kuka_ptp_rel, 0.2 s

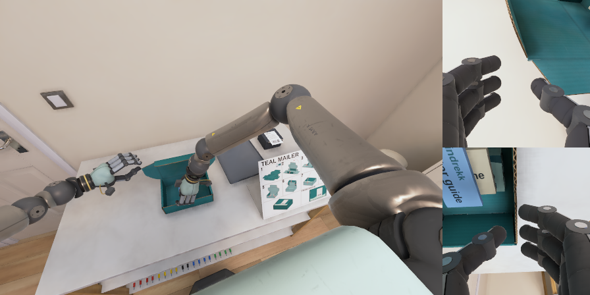R joints 90 18 -127 94 -29 3 -14, 497 26 914, 0 42 -91, -100 1 0, 13, tips 0 -20 144, 23 12 146, 0 11 145, -23 11 145. L joints 69 58 -104 88 8 34 67, 626 167 1061, 38 -89 -24, -9 23 -97, 31, tips 0 25 145, 23 -25 147, 0 -24 147, -23 -24 147. Torso joints 872. Base. Head -20 47. Camera 131 -23 1599, 64 -24 -73, -34 -94 0

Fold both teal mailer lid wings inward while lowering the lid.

R: PTP_REL {A1 1.51, A2 7.21, A3 -0.68, A4 2.76, A5 0.85, A6 1.38, A7 -2.86}
R: GRIP(25.4)
R: SET_thumb({thumb_x 0.0, thumb_y -2.8, thumb_z 0.6})
R: SET_index({index_x 0.0, index_y 3.3, index_z 0.0})
R: SET_middle({middle_x 0.0, middle_y 4.4, middle_z 0.0})
R: SET_ring({ring_x 0.0, ring_y 4.8, ring_z 0.5})
L: PTP_REL {A1 8.02, A2 1.48, A3 -4.39, A4 0.28, A5 -7.99, A6 1.03, A7 -10.21}
L: GRIP(34.5)
L: SET_thumb({thumb_x 0.0, thumb_y 1.3, thumb_z 0.0})
L: SET_index({index_x 0.0, index_y -1.6, index_z 0.0})
L: SET_middle({middle_x 0.0, middle_y -1.8, middle_z 0.0})
L: SET_ring({ring_x 0.0, ring_y -1.0, ring_z 0.0})
